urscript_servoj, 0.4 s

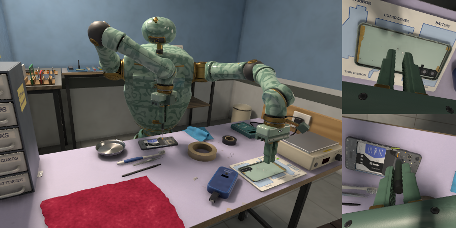R joints 145 4 -118 104 -78 74 18, 463 15 95, 1 -1 -100, -70 72 -1, 11. L joints 124 37 -121 57 -96 86 14, 703 367 53, 11 3 -99, 40 -92 2, 12. Torso joints 139. Base. Camera 1282 -34 419, -94 9 -34, 8 100 5
servoj([2.5287, 0.0743, -2.0536, 1.8142, -1.3658, 1.2856, 0.3123]) # right
rq_move(229) # right
servoj([2.1691, 0.6445, -2.1145, 1.0035, -1.6788, 1.5068, 0.2505]) # left
rq_move(227) # left
set_torso([0.139])
set_base([0.000, 0.000, 0.0000])

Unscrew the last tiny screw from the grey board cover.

servoj([2.4898, 0.0919, -2.0123, 1.8180, -1.4338, 1.3362, -0.5088]) # right
rq_move(255) # right
set_base([0.000, 0.000, -0.0001])
